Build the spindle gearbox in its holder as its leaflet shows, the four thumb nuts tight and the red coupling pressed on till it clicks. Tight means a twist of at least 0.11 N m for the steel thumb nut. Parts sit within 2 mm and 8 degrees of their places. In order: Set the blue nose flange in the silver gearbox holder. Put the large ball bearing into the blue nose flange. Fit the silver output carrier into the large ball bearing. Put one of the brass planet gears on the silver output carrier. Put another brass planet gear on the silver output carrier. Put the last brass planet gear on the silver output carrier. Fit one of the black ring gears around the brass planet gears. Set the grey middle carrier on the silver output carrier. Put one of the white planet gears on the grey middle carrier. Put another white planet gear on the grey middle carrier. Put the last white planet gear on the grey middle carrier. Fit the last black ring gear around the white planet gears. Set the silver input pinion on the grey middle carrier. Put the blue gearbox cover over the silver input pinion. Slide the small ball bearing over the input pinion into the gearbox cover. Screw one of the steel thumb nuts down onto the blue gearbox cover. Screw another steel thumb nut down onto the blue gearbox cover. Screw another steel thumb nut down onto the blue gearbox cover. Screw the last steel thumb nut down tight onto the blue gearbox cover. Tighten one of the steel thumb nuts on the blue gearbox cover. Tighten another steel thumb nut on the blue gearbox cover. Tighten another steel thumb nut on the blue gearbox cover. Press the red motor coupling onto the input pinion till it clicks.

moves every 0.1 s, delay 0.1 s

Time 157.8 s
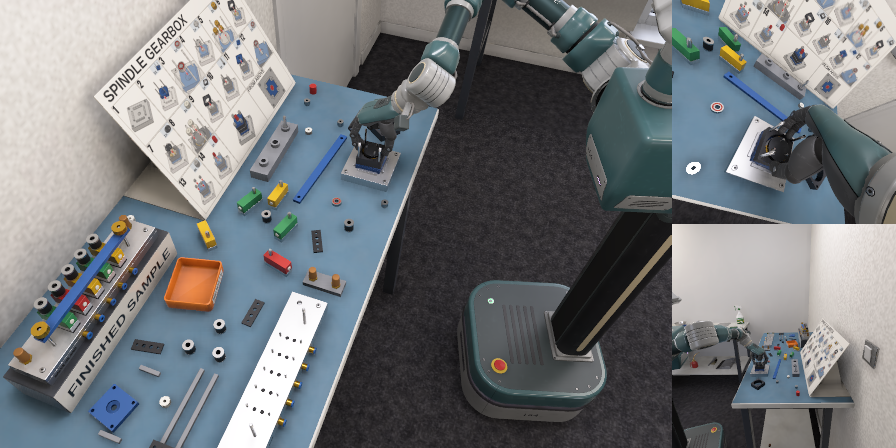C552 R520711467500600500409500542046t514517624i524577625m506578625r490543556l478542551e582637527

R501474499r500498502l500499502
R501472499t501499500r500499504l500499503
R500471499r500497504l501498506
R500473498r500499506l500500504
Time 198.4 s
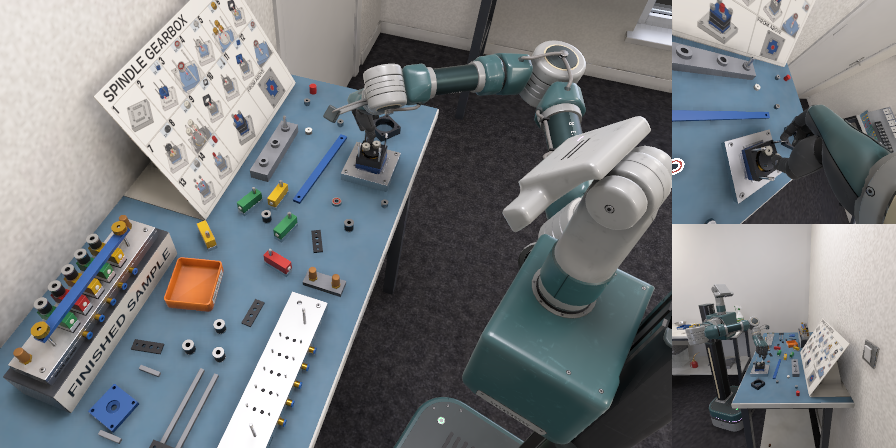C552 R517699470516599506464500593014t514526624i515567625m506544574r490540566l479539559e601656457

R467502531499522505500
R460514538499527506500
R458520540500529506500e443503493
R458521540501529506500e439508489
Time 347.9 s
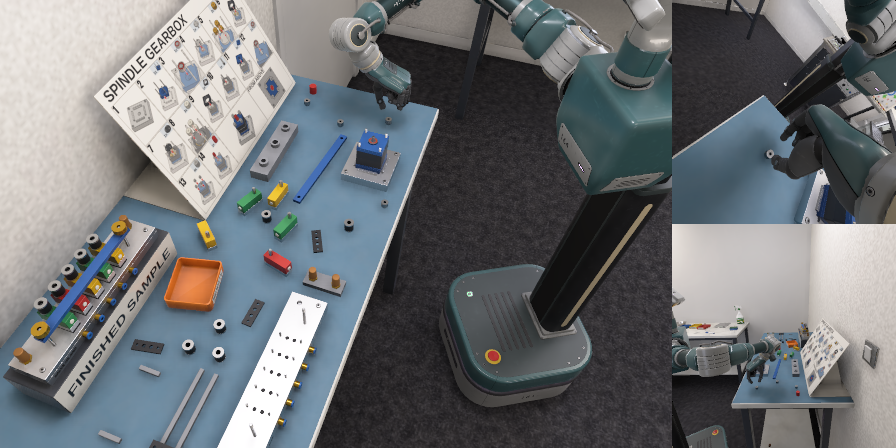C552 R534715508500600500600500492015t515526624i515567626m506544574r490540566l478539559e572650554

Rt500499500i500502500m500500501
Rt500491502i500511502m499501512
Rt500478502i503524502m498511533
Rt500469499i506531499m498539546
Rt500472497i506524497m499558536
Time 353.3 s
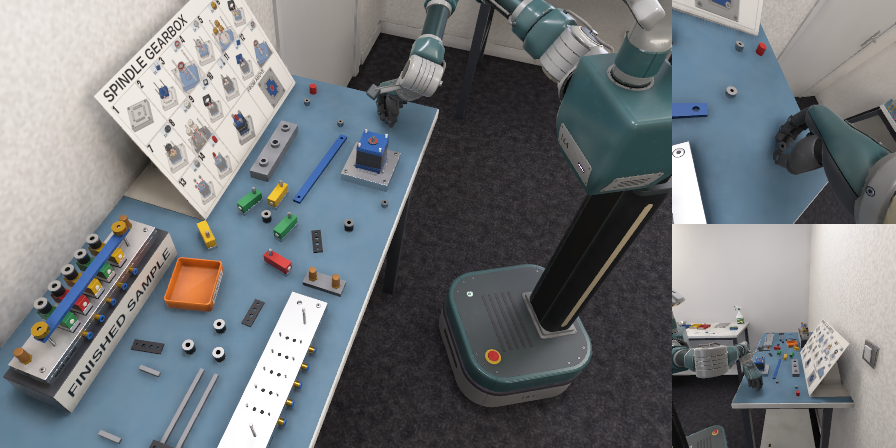C552 R533725507500600500465500594012t515534624i524561626m506559625r490540566l479539560e573651555

Rt500502499i500499499m500500499
Rt501505498i499498499m500498499r500500498l500500498
Ri499499499r500500497l501500497
Rt500506498i499497499m500497499r500500497
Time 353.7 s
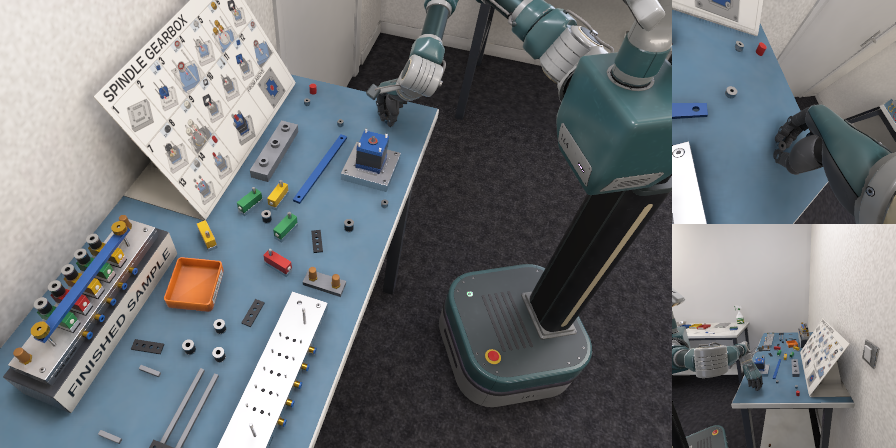C552 R533725507500600500465500594009t515535624i524560625m506559625r490540565l478539559e573651555

Rt500505499r500500497l501501497
Ri500496499m500497499r500500497
Rr500500497l500500498
Rr500501498l500500498
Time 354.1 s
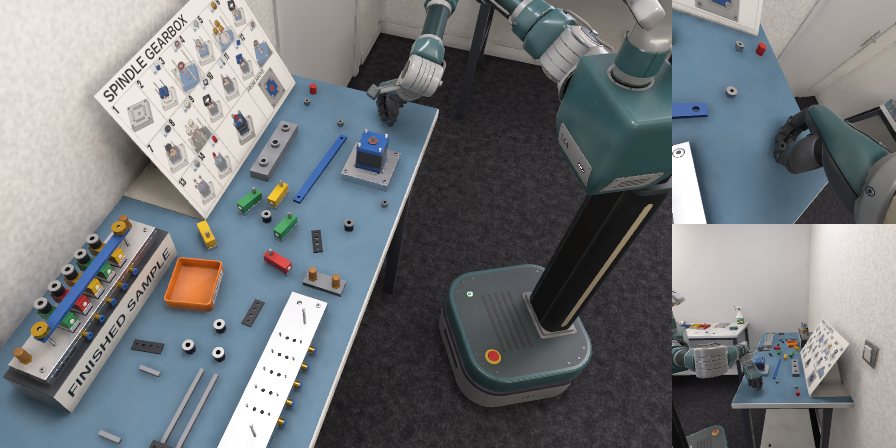C552 R533725507500600500465500594008t515536624i524559625m506558625r490540561l479540555e573651555

Rt500506498r500501498
R501494499l500501498
R501485499
R500473496500496501500m500497499r500501499l500501499e508489503
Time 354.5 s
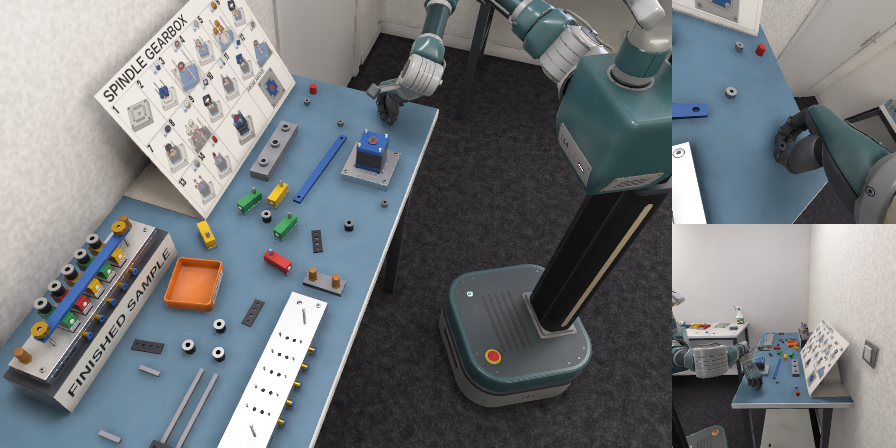C552 R533723507500600500465500594008t515536624i524559625m506558625r490541559l478540553e573650555

R498464491500490501500
R494461484500481500500
R491464477500473500500
R488471473500467500500
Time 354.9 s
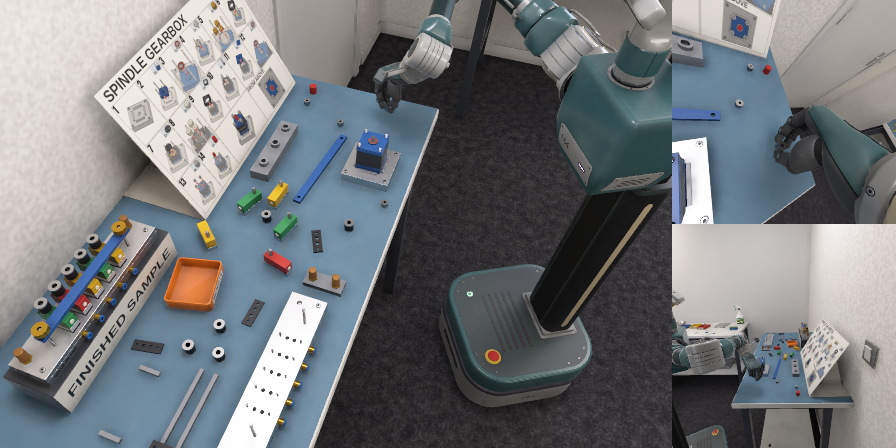C552 R531710503500600500449500586008t515536624i524559625m506558625r490542558l478541552e576646555

R488477471500465501500
R488483471499464500500e507496503
R489487471499464500500
R488489471499464501500
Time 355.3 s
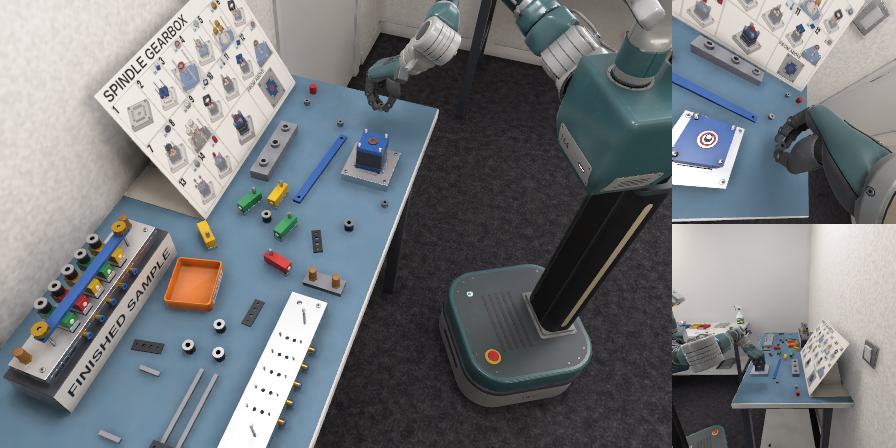C552 R526701492501600500415500552008t515536624i524559625m506558625r490542558l478541552e578643555

R488491470499464501500
R488492471499464501500
R488492471498464500500e501503502
R489493472498465500500e499503500
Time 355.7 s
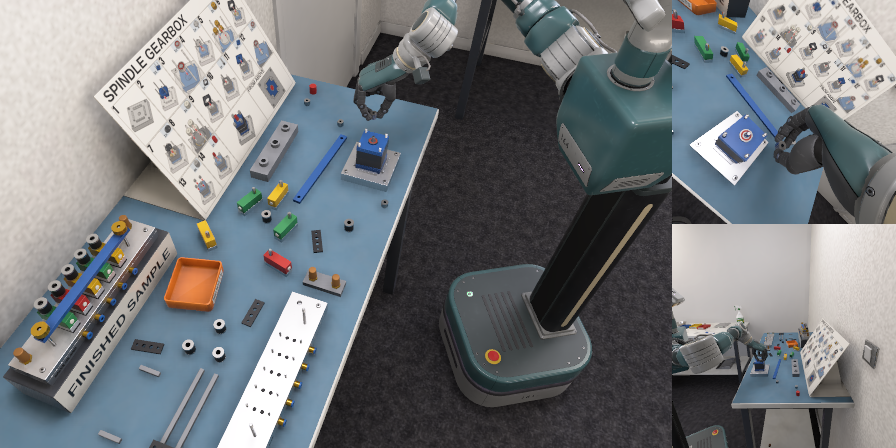C552 R521698480500600501400500505008t515536624i524559625m506558625r490542558l478541552e578643556

R489492472498467501500e497501498
R490494474499469501500
R491496477499473501500
R492501481499477500500
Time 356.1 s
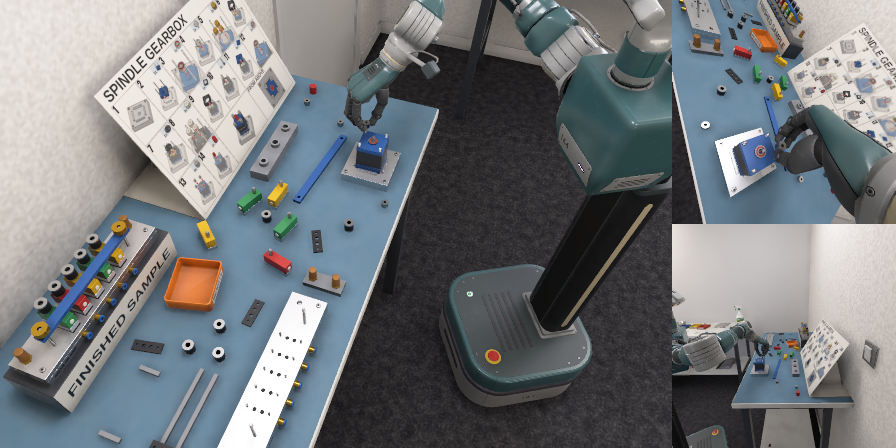C552 R516695470500600501408500461008t515536624i524559625m506558625r490542558l478541552e576643554

R494504485499482500500
R496507489499487500500
R499509493499492500500
R500507497
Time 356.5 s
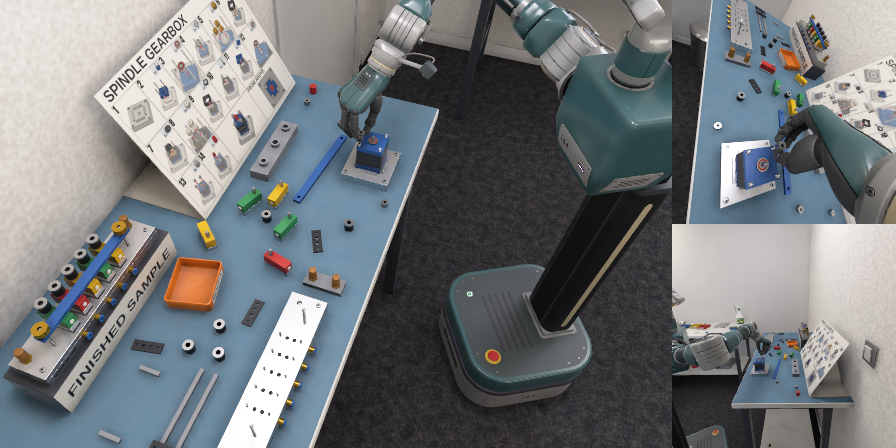C552 R513697464500600500419501441008t515536624i524559625m506558625r490542558l478541552e573644552

R501504499
R501501499500500501500
hold
Rt499505499
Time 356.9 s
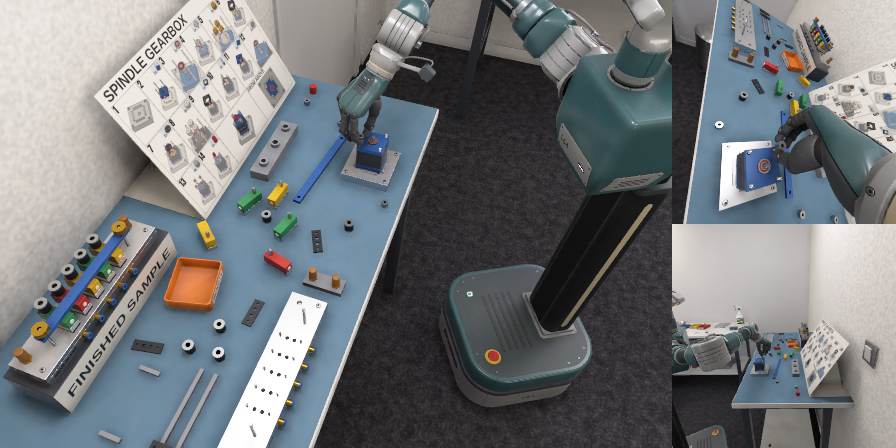C552 R513699464500600500421500439008t515536624i524559625m506558625r490542558l478541552e572645552

R501500499
hold
hold
hold
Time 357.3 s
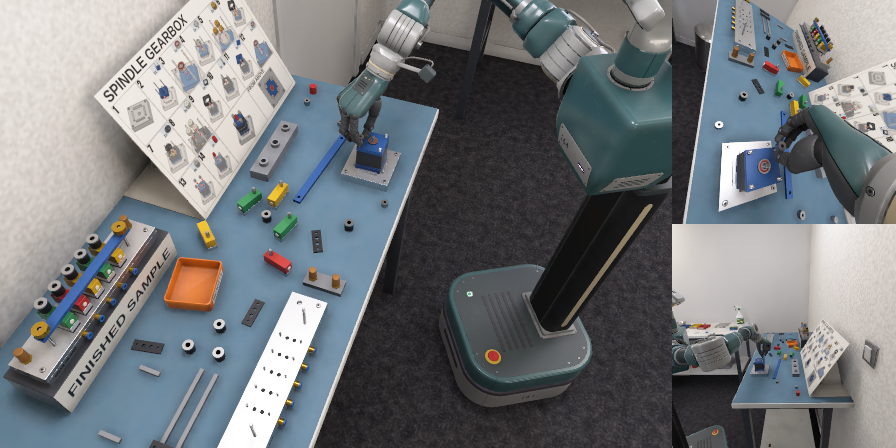C552 R513699464500600500420500439008t515536624i524559625m506558625r490542558l478541552e572645552

R501501500
R500502501
R500504501500500501500
R501504500
R502504500
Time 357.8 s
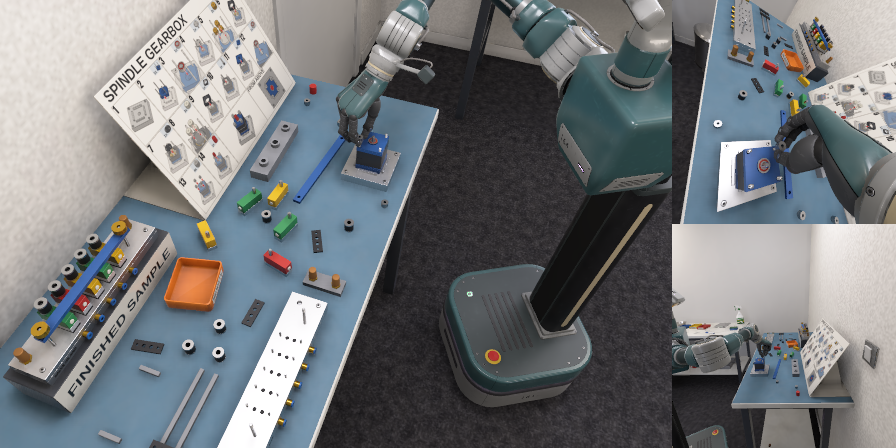C552 R513700465499600500420499439008t515536624i524559625m506558625r490542558l478541552e572646553

R501504500
R501503499
hold
hold
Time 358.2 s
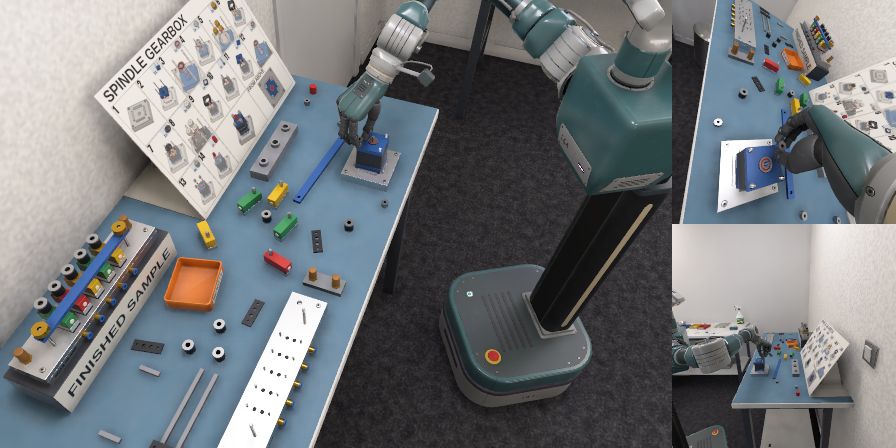C552 R513702465499600500420499439008t515536624i524559625m506558625r490542558l478541552e572647553

hold
hold
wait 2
Rt501506498i499498499m500496498
R501500500
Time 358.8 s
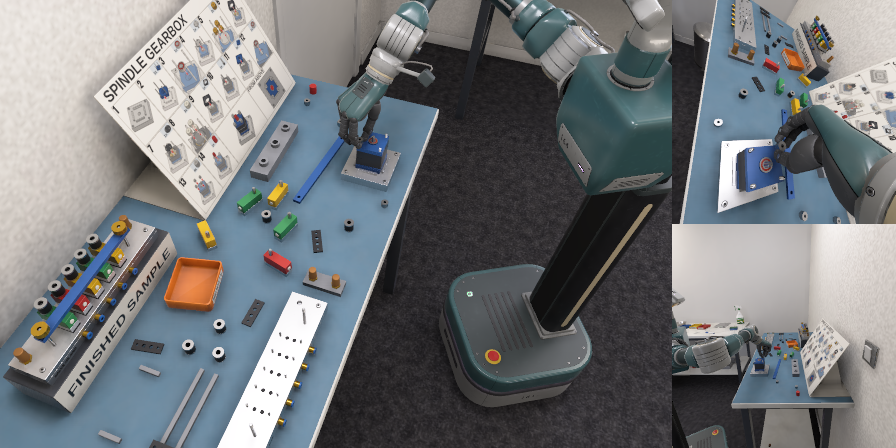C552 R513702465499600500420499439008t515536624i524559625m506558625r490542558l478541552e572647553

R501501500
R501502499
R501502499
hold
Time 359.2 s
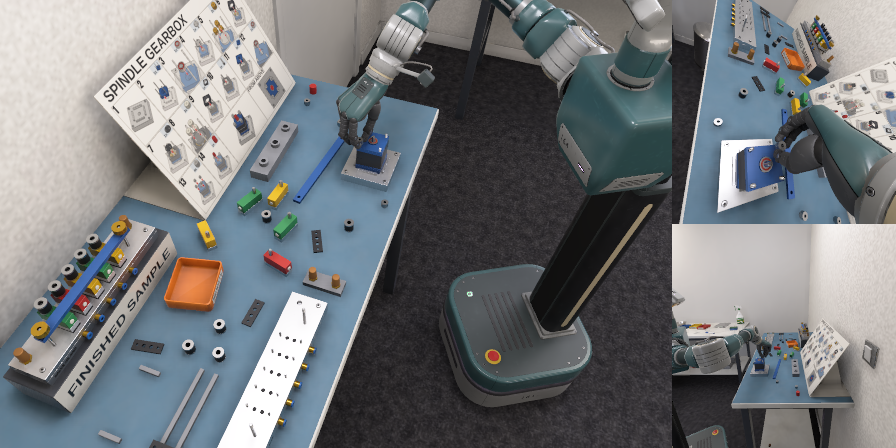C552 R513702465499600500420499439008t516536624i524560625m506558624r490542558l478541552e572647553

hold
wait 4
R500500499500500499500t500509497i499496499m500495498r499501499
R500499499500503499500i499495499l500500499
R500499499501518499500r500501498
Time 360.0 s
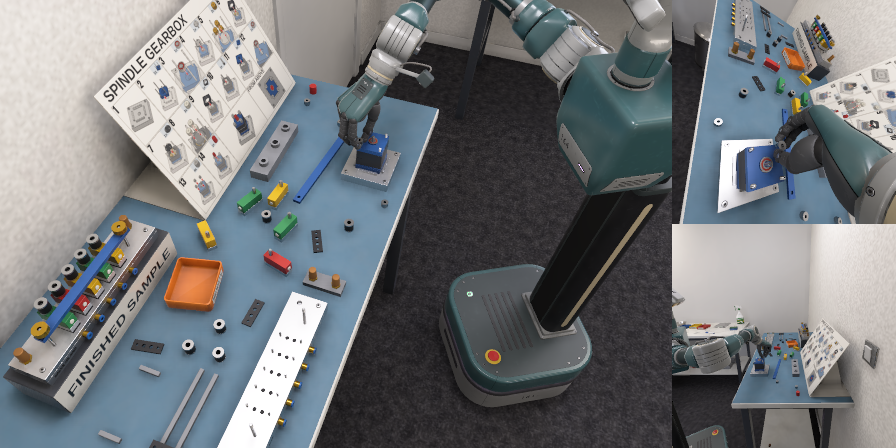C552 R513702465500600500420500439007t516536624i523559625m506557624r490542557l478541552e572647553

R501500499501534499500t500510497
R501500499501546500500l500501499
R501500499501553500500
R500500500502558500500e473477457
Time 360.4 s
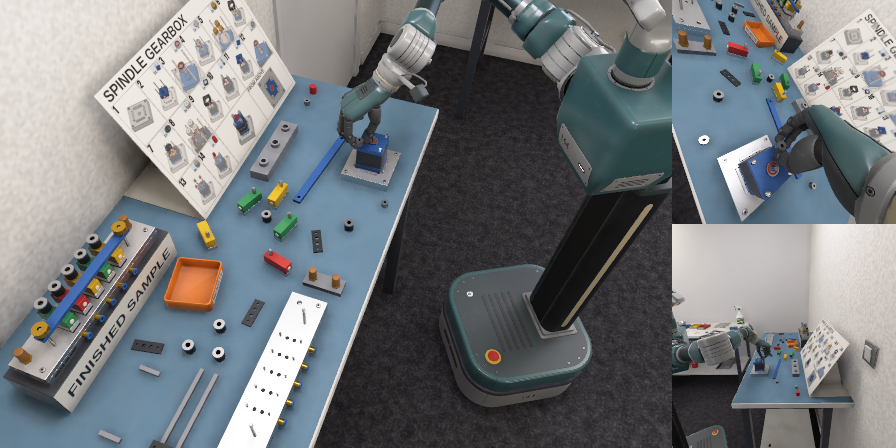C552 R513702464500600500402500483007t515536624i524559625m506557624r490543556l478542551e569643548

R499500500502560500500
R499500500502561500500
R499500500501561500500
R499500501501560500500e479494452
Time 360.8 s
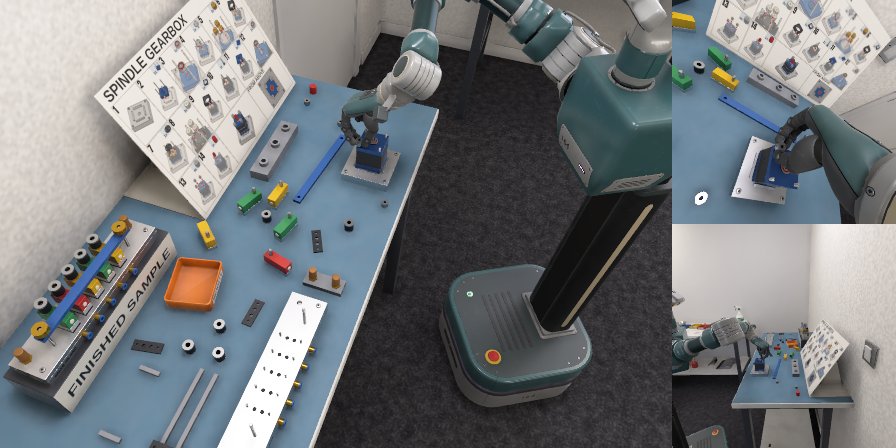C552 R513702464500600499420500560007t515535624i523558625m506556624r490543556l478542551e558635530

R500500501501560499500i500498500m500497499e485491453
R500500500501561499500e490488455
R500499500501561499500
R499499500501560500500
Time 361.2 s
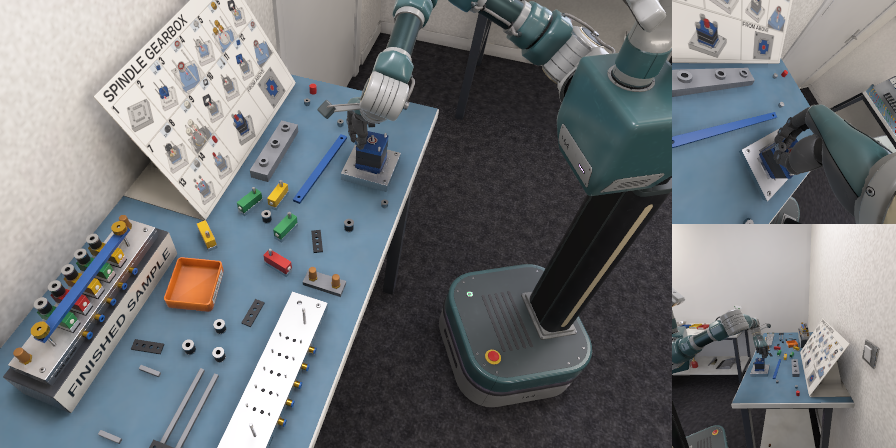C552 R512702464500600500490500599008t514534624i524557625m506557624r490543556l478542551e552632511

R499500501500560500500e491513483
R500499500500561500500
R500499500500561500500t504512497m499495498
R500499500499560499500
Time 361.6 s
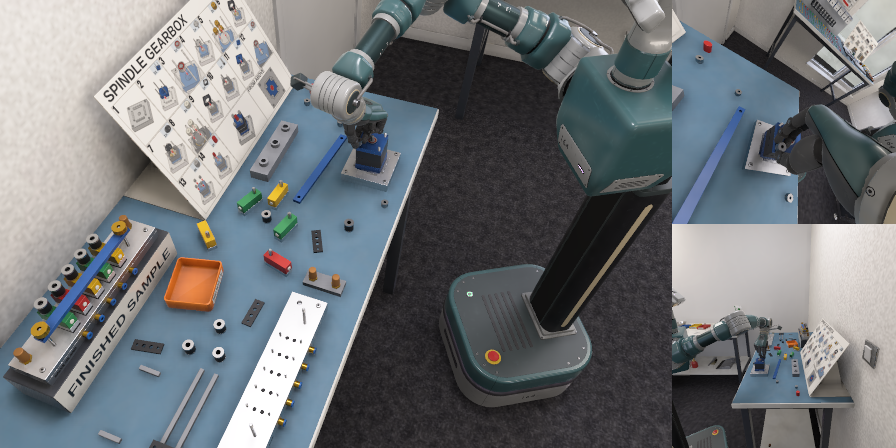C552 R512702464499600501566500575008t513535624i524557625m506558625r490543556l478542551e548635503

R499499501499560500500
R500499501499561500500
R500499501500561500500t503509497i499497498
R500499501499561500500
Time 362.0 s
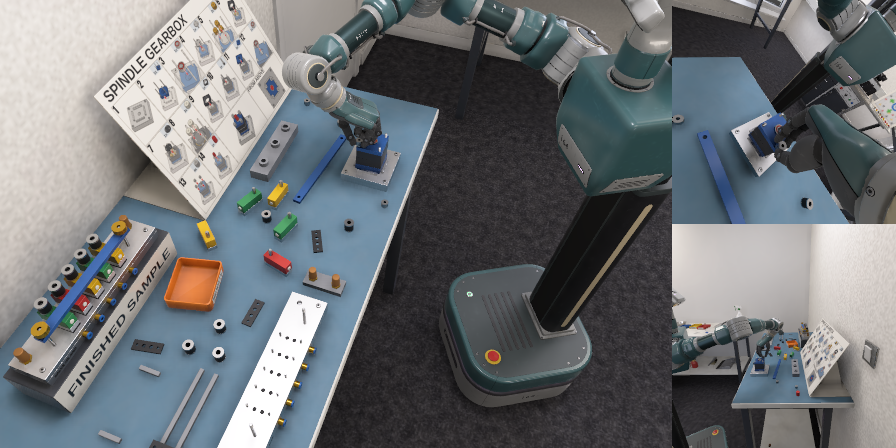C552 R512702464500600501600500504007t514537624i524559626m505559625r490543556l478542551e548640509

R500499501499561500500
R501499500499561500500
R501499500499561500500i499494498m500493496e526504553
R501498500499561501500
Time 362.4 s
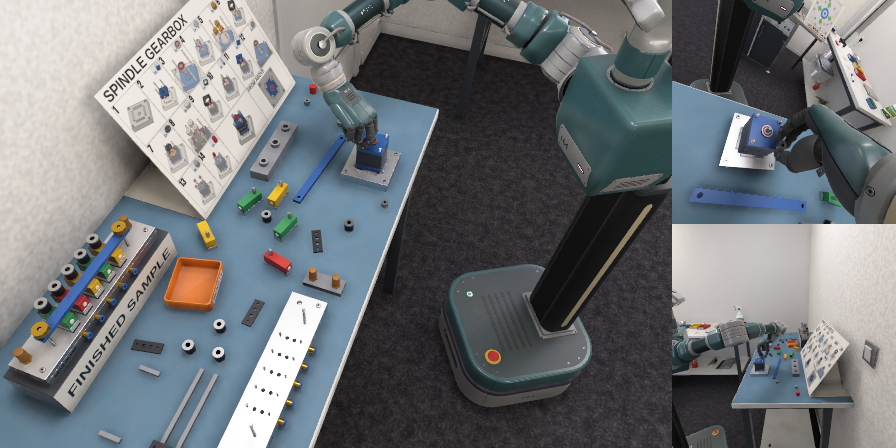C552 R512703465501600502571501429007t516537624i524560625m505558625r490543556l478542551e554640525

R501498500499561501500e533503548
R501498499500559501500
R501499498499557500500t500508498m500494498
R501499498499549501500t500505498i499496499m500496499
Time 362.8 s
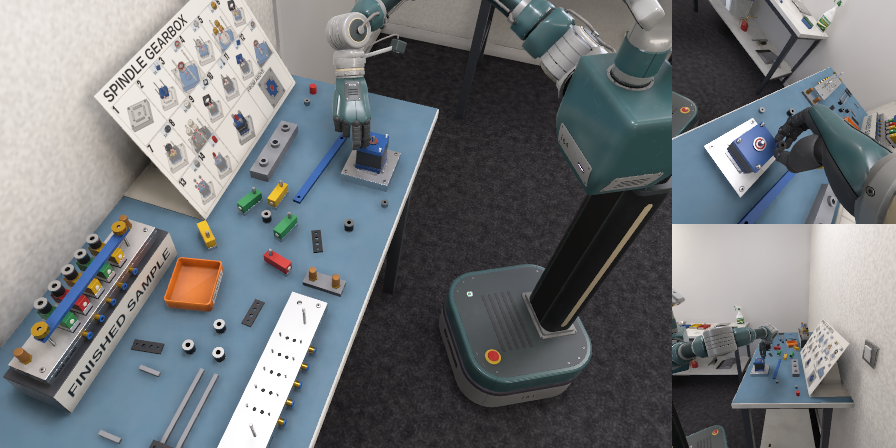C552 R513703465501600502497502400006t516537624i524559625m505558624r490543556l478542551e566639543

R501498498498530501500t500502500i500499500m500499500e516486507
R500498498499507501500t500500499i500501500m500501500e503506506
R499498499499481501500t501500500i500502500m500502500
R499497500500463501500t501503500i500499500m500500499
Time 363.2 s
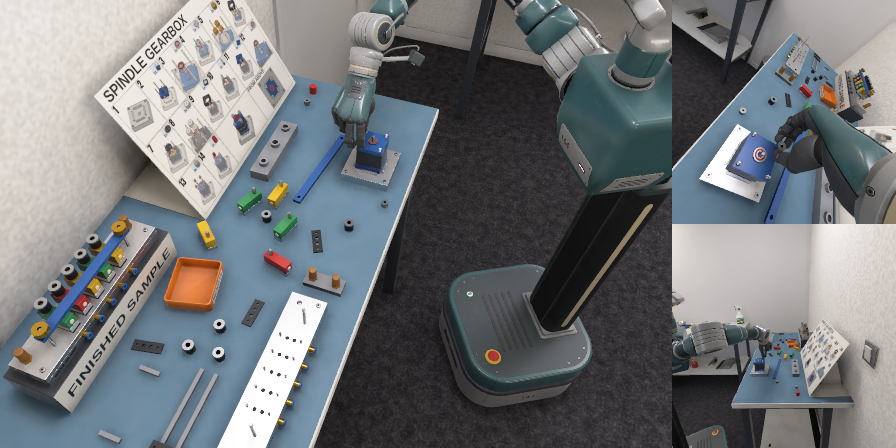C552 R513702465501600500466500406009t516535624i524560625m505558625r490543556l478542551e572634547

R500495500500451501500t500502500i500500499
R500494499499444500500t499497499i500503499m500504500
R500494498499440500500t499495499i499504499
R500495498499440500500
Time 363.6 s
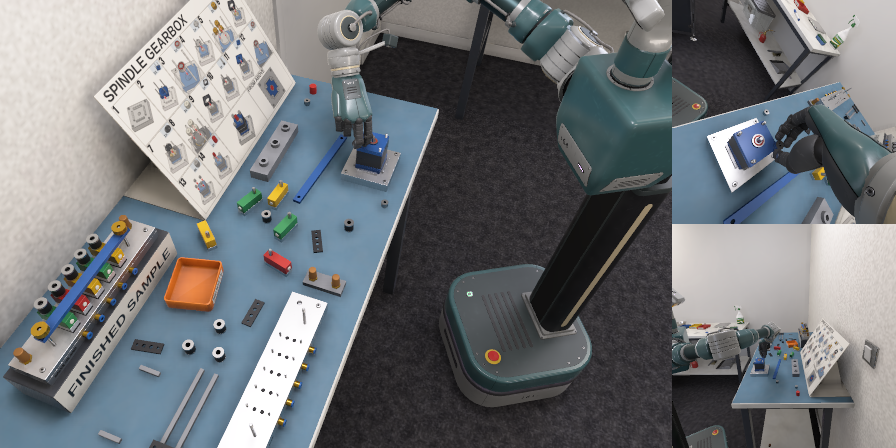C552 R512701465500600501533501406013t516534624i525564625m505561624r490543556l478542551e563643542

R501497498499440500500t500498500e469505452
R501499499499439500500t500498500i500499500m500501500r500499502l500499501
R501499498500439500500i500499501m501502501r500498506l501497503
R501499498500440501500t500498501r500499505l501499504
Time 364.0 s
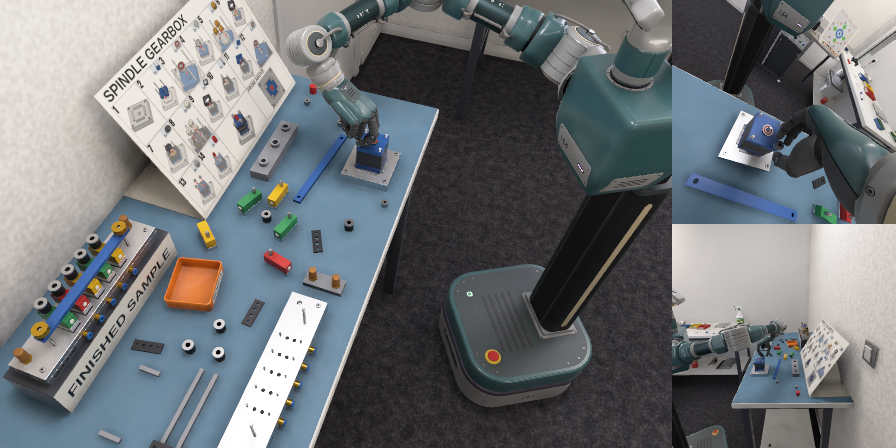C552 R512700465500600500592500460019t516530624i524565625m505563624r490542557l478541551e551646525

R502499498500440501500r500499503l501499503e489489458
R502500499500440500500r500498503l500500502e497476461
R502499499501440500500r500498503l500500502e501475468
R502499499501440500500r500500502l500500502e505475477
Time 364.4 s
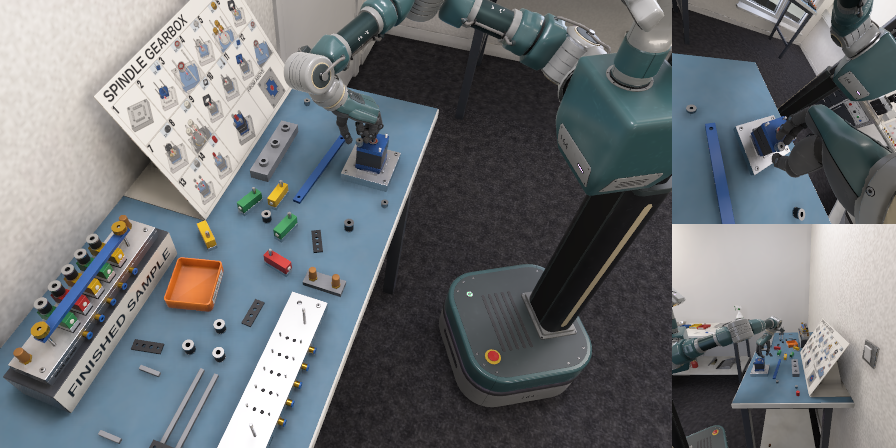C552 R512700464500600499592501540021t515529625i524565626m506564625r490540563l478540555e547642509

R502500500500440501500r500500502e507477488
R502500500500440501500l500500502
R503500500500440500500r500500502
R502499499500440500500r500501501e510488517
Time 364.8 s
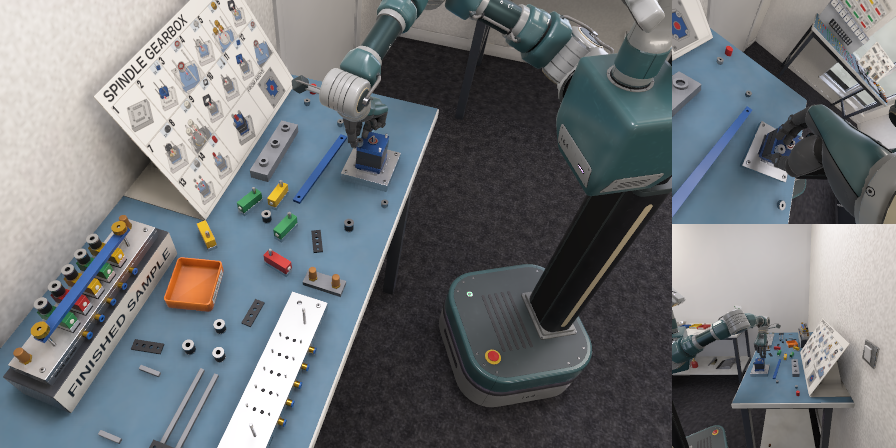C552 R512701464500600499533501594021t515529625i524565626m506564625r490539565l478540558e549633504

R502499499500441500500l501499502
R503500499500441500500
R503500499499441500500
R502500499499440500500
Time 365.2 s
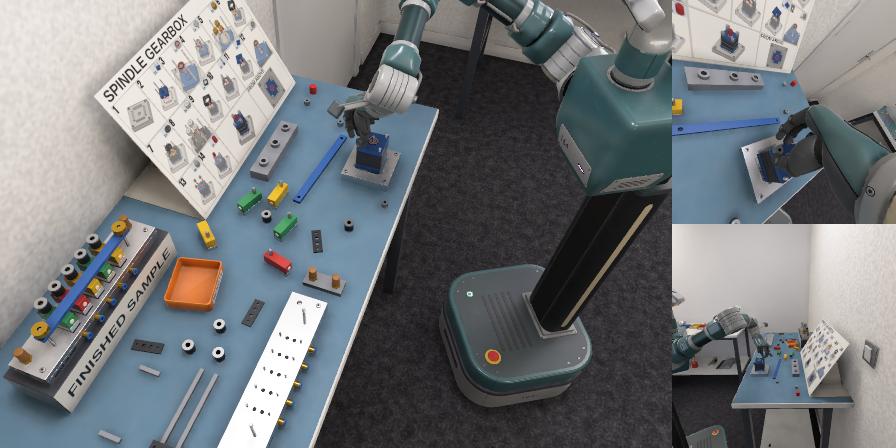C552 R512700464500600500453500588021t515529625i524565626m506564625r490540566l479539560e554629514

R502499499499440501500
R502500499499441501500t500502500i500498500m500499500
R502501499498441500500t500504499i500498499m500498499e526522554
R502502499498441500500t500501500i500499500m500499500
